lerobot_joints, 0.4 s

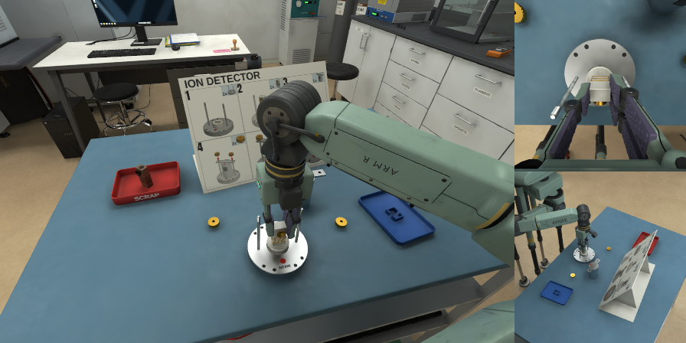R joints 87 104 -67 130 -65 98 44, 542 -103 87, 0 0 -100, 7 -100 0, 25. Torso joints 530. Base. Head -9 40. Camera 240 -13 490, 76 -11 -64, -15 -99 0
{"j1.pos": 86.5, "j2.pos": 104.1, "j3.pos": -67.4, "j4.pos": 129.5, "j5.pos": -64.6, "j6.pos": 97.7, "j7.pos": 43.6, "grip.pos": 21, "t1.pos": 530.3, "forward.pos": 0.0, "left.pos": 0.0, "turn_left.pos": 0.0, "pan.pos": -8.6, "tilt.pos": 40.0}

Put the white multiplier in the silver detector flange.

{"j1.pos": 86.6, "j2.pos": 104.0, "j3.pos": -67.6, "j4.pos": 129.7, "j5.pos": -64.7, "j6.pos": 97.6, "j7.pos": 43.6, "grip.pos": 33, "t1.pos": 530.1, "forward.pos": -0.1, "left.pos": -0.2, "turn_left.pos": 0.0, "pan.pos": -8.5, "tilt.pos": 40.0}
